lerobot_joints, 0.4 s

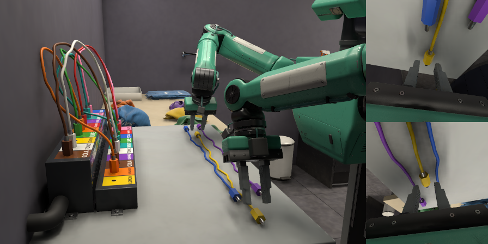R joints 121 35 -122 120 -80 93 -12, 481 -233 43, -1 -45 -89, 100 -4 1, 29. L joints 124 52 -126 122 -90 96 -26, 486 343 44, 1 44 -90, -100 -1 -2, 29. Torso joints 521. Base. Camera 727 880 335, -16 -96 -23, -99 17 0
{"right_j1.pos": 121.5, "right_j2.pos": 34.9, "right_j3.pos": -122.0, "right_j4.pos": 119.5, "right_j5.pos": -79.7, "right_j6.pos": 93.1, "right_j7.pos": -12.3, "right_grip.pos": 27, "left_j1.pos": 123.8, "left_j2.pos": 51.8, "left_j3.pos": -125.6, "left_j4.pos": 121.8, "left_j5.pos": -89.6, "left_j6.pos": 95.9, "left_j7.pos": -26.3, "left_grip.pos": 27, "t1.pos": 521.1, "forward.pos": 0.0, "left.pos": 0.0, "turn_left.pos": 0.0}

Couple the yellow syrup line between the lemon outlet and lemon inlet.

{"right_j1.pos": 121.2, "right_j2.pos": 34.1, "right_j3.pos": -122.5, "right_j4.pos": 119.5, "right_j5.pos": -80.0, "right_j6.pos": 94.0, "right_j7.pos": -13.3, "right_grip.pos": 27, "left_j1.pos": 123.4, "left_j2.pos": 50.8, "left_j3.pos": -126.1, "left_j4.pos": 121.9, "left_j5.pos": -90.0, "left_j6.pos": 96.8, "left_j7.pos": -26.8, "left_grip.pos": 27, "t1.pos": 521.0, "forward.pos": 0.0, "left.pos": 0.0, "turn_left.pos": 0.0}
